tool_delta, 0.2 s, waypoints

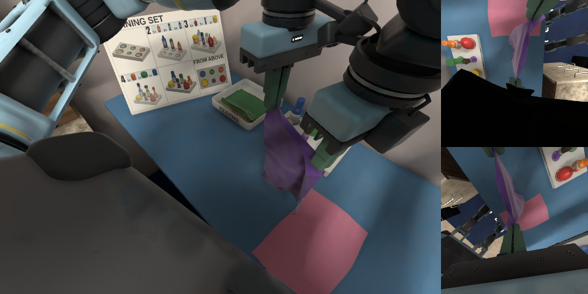R 145 226 153, 0 100 1, 89 0 46, 2. L 90 216 269, 5 100 -8, -89 0 -45, 2. Base. Head 36 52. Camera 482, 0 79 61, 100 0 0

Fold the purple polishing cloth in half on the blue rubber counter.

R497498499500500501498 L500501499500500500498 B500500500 E500500
